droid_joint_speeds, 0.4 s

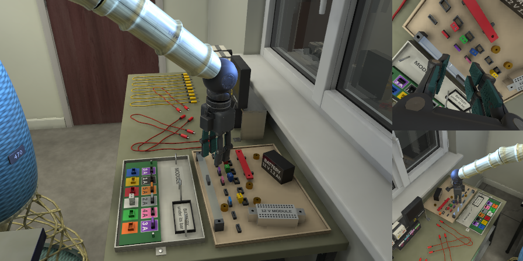R joints 142 -12 27 91 -9 -51 -15, 727 128 106, -1 0 -100, 77 -64 -1, 42. Torso joints 488. Base. Camera 804 -604 620, -15 84 -51, 98 18 0

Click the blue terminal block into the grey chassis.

[-0.24, -0.05, -0.07, -0.35, -0.04, -0.10, 0.63, 0.62, -0.003, 0.000, 0.000, 0.000]
